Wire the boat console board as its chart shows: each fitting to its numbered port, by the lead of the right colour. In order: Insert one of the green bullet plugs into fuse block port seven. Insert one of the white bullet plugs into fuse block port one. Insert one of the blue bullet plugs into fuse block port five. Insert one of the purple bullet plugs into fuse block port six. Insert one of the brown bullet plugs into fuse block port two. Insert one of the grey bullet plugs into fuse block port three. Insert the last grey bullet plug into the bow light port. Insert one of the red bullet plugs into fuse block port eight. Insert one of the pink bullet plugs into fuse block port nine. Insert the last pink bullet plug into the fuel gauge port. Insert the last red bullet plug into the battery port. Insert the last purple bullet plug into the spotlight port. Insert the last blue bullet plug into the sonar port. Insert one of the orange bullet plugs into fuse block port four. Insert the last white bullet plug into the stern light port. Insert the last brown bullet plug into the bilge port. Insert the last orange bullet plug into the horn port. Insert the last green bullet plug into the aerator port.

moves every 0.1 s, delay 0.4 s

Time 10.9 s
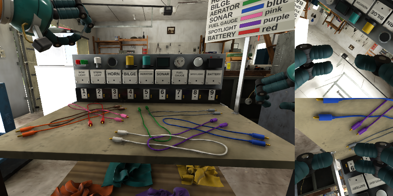C514 R578530331496574567405476521025t500478630i512520630m488520630e625521244 L455486346546513588421552533026t500522630i512479630m488479630e377512251 E497514

L462535479484490508500e497507483
L466529478485491507500e497505484
L470526478486492507500e498504486
L474522479488494506500e498502487
L478519481489495505500e498502489
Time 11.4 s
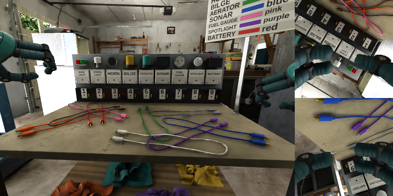C514 R578530331496574567405476521025t500478630i512520630m488520630e625521244 L429512338519548586410544495026t500522630i512479630m488479630e374518239 E497514

L482515483491496504500e498501492
L487510487493497503500e499501494
L491508490495497502500e500501496
L494504494497498501500e500500497
L497502497
